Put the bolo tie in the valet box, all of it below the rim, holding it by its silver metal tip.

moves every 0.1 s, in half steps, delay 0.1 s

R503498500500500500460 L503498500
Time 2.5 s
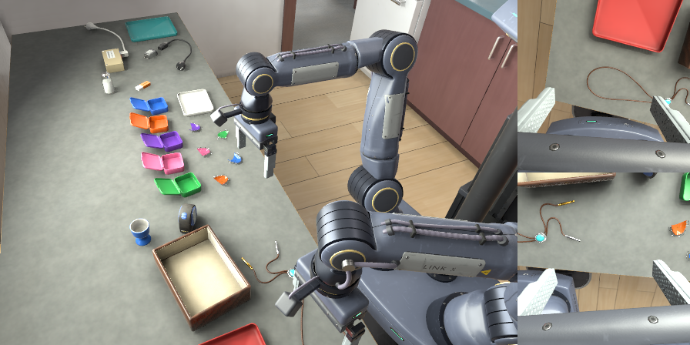C545 R505668431500600500447500585110e579611457 L531664329500600500447500585110e609613325

R504502499500498500460
R506506497500496500460
R507514493500490500500
R512524489500482500460
R518536484500476500460
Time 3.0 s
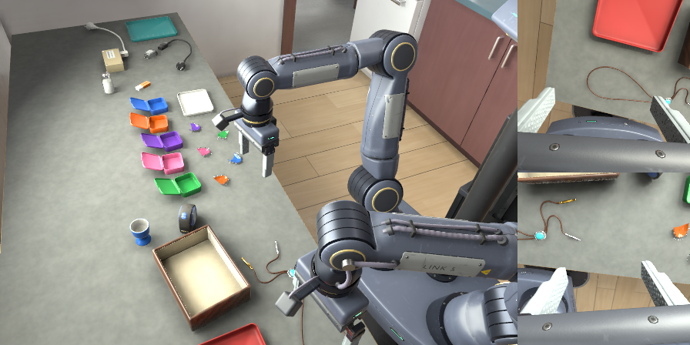C545 R506671430500600500441500581071e579611457 L531664329500600500447500585110e609613325

R521544481500470500462
R523548478499466501500
R524552475499464501500
R524554475500464500500
R522554477500462500500
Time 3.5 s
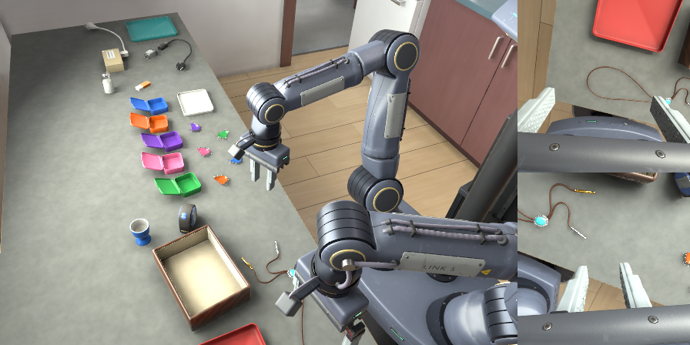C545 R511685424500600500420500560033e580611458 L531664329500600500447500585110e609613325

R523554478500462500500
R525554477500464500500
R523554478500464500500
R522558477499464501500
R521560478499464501500
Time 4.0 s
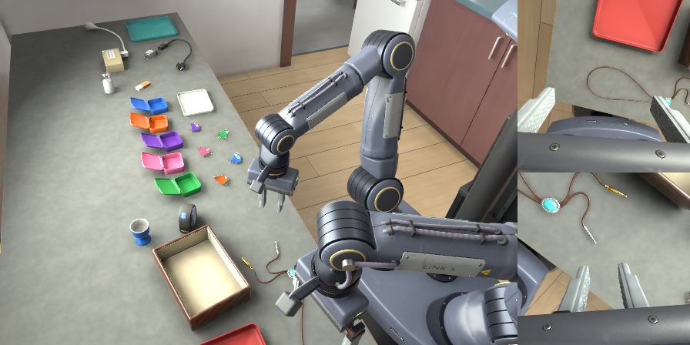C545 R516700418500600500405500530033e577611458 L531664329500600500447500585110e609613325

R522564480500462500500
R521568481500464500500
R518574484500466500500
R512574489499470501500
R506568497499476501500
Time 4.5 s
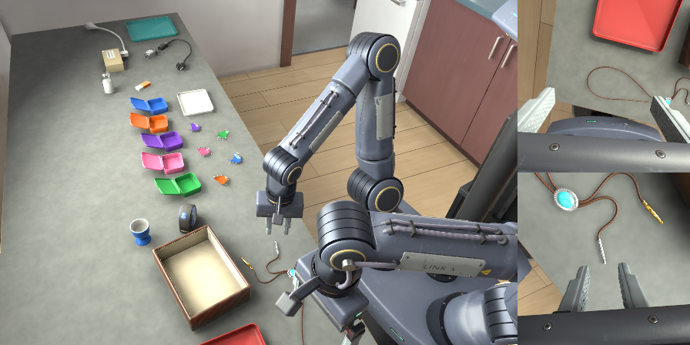C545 R520718414500600500400500499033e566611454 L531664329500600500447500585110e609613325

R503554500500484500500
R503534500500490500500
R503518500
hold
hold
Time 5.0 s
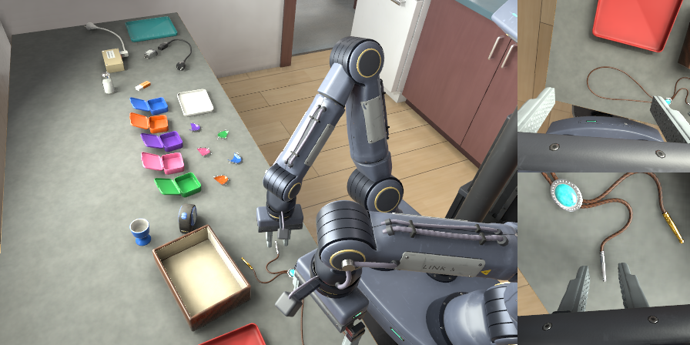C545 R521727414500600500401500490033e559612452 L531664329500600500447500585110e609613325

hold
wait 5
R503502500
R503508500
R503510500
R503510500
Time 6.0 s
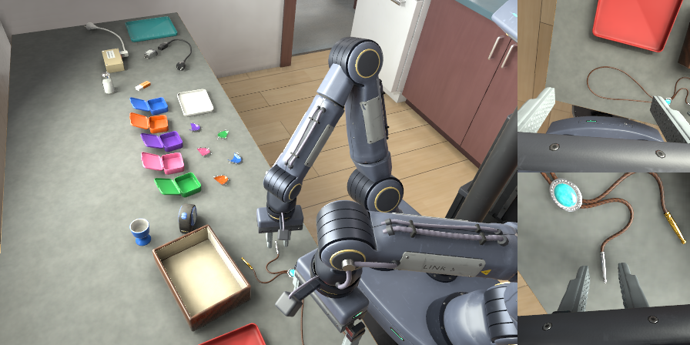C545 R521729414500600500400500490033e558613451 L531664329500600500447500585110e609613325

R503510500
R501512501
R501512501
R503510500
R501510499
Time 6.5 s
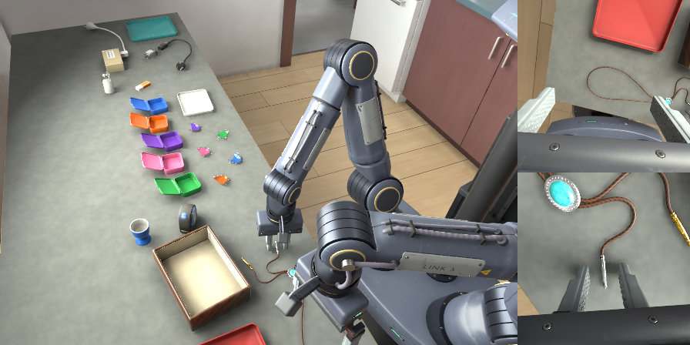C545 R521732414500600500400500490033e555613450 L531664329500600500447500585110e609613325

R501510499
R503510500
R503498500
hold
hold
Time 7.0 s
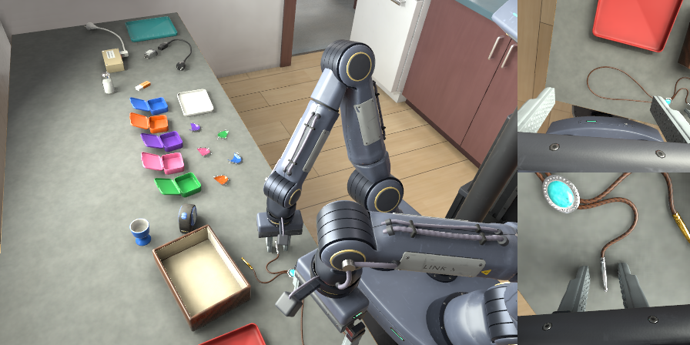C545 R521733414500600500400500490033e555613450 L531664329500600500447500585110e609613325

hold
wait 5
R501498501501500501468
hold
hold
hold
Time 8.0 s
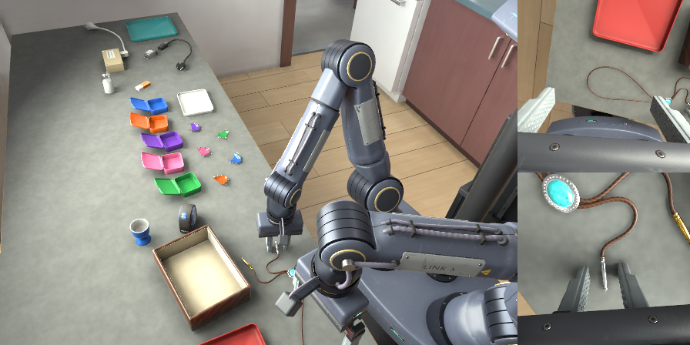C545 R521733414500600500400500490019e555613450 L531664329500600500447500585110e609613325

R501498499
hold
hold
hold
R501494501
R503486500
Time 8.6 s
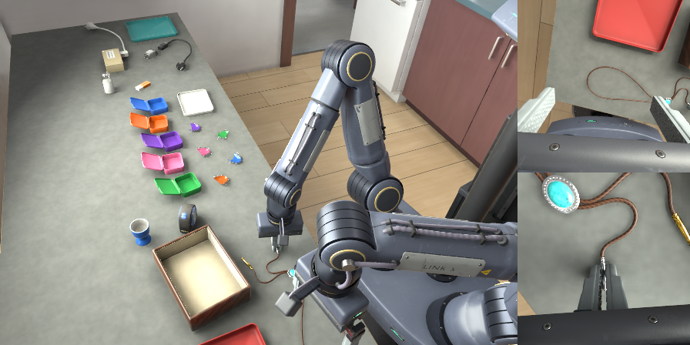C545 R521732414500600500400500490005e555613450 L531664329500600500447500585110e609613325

R503470500
R501452499
R501430499
R502412496
R503402494499500501500
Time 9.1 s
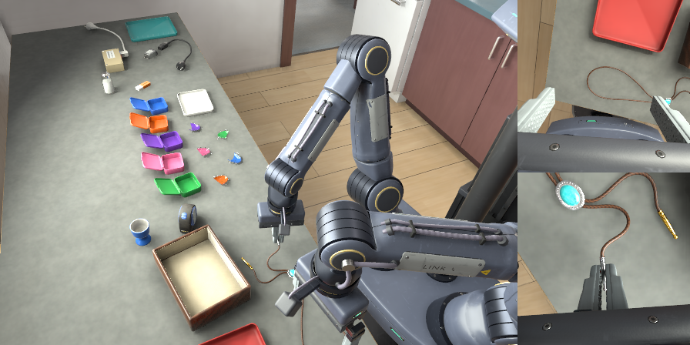C545 R521718413499600500400499490005e567611455 L531664329500600500447500585110e609613325

R502396493
R502394490498500504500
R503392486498500507500
R503394483495500510500
R502392482495500513500
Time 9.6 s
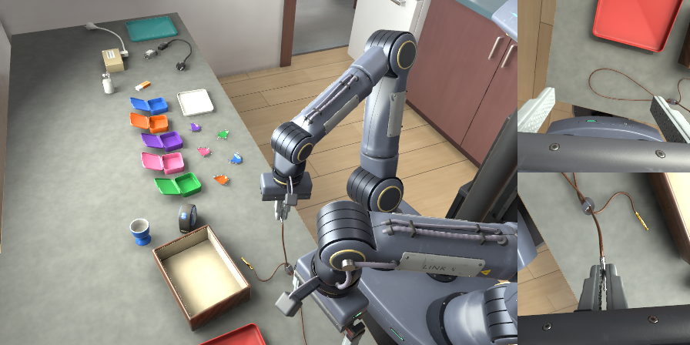C545 R521691410494600498401494490005e582612461 L531664329500600500447500585110e609613325

R502394482495500513500
R504392480494500514500
R504396480494500514500
R502394479495500515500
R502392479497500514500
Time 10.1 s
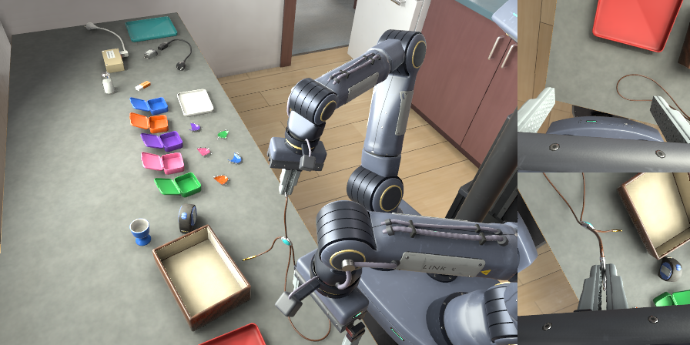C545 R521666406483598494402482491005e587614464 L531664329500600500447500585110e609613325

R504394480497500514500
R504394480494500514500
R502394482494500514500
R502394485495500515500
R501392486495500515500
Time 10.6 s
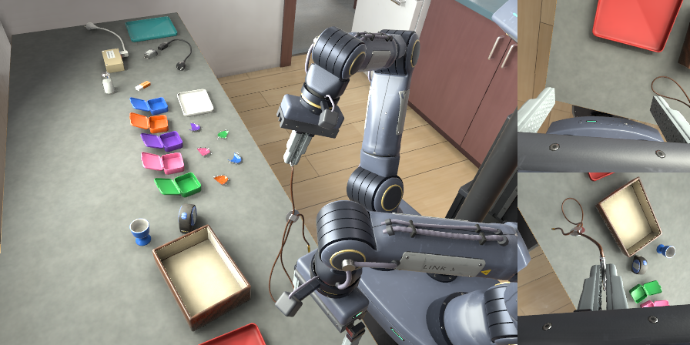C545 R522635401469594489406468492005e582613463 L531664329500600500447500585110e609613325

R499396487495500515500
R495402488495502515500
R488408492494502517500
R478414493494500517500
R466426496494500517500
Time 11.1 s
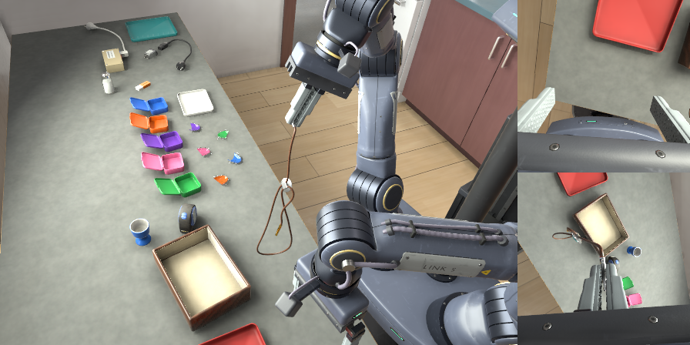C545 R519610398457589484411455494005e571612457 L531664329500600500447500585110e609613325

R456436497494500517500
R446446498494500517500
R438454498495500518500
R428462496495500518500
R421472497495500518500
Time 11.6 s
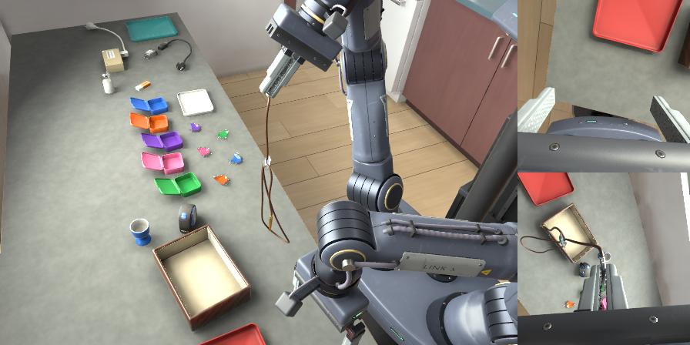C545 R504597398444581480418443496005e561611450 L531664329500600500447500585110e609613325

R418482497492502518500
R417490498494502517500
R418494497495500515500
R427496497495500515500
R438498498495500513500
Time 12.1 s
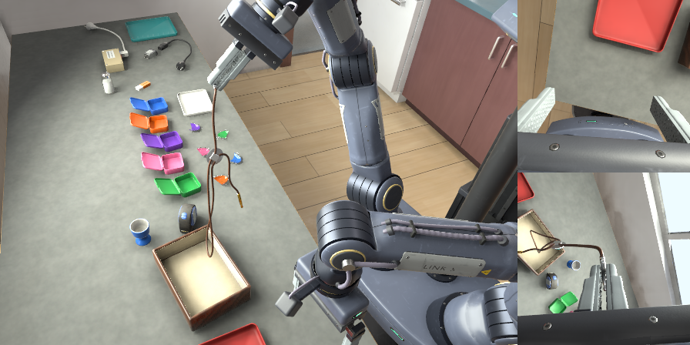C545 R482594397434571476427432500005e556612447 L531664329500600500447500585110e609613325

R448498499497500511500
R458498498497500508500
R466498499497500508500
R477498499
R487498498
